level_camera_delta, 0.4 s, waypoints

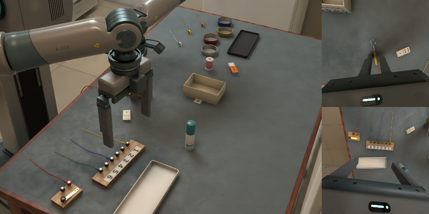R -69 681 759, 0 100 0, 60 0 80, 128. L -71 858 1116, 0 100 0, -24 0 -97, 26. Camera 1653, 1 63 77, 100 -1 0

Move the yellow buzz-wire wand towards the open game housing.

R500500500500500500500 L500500500500500500495
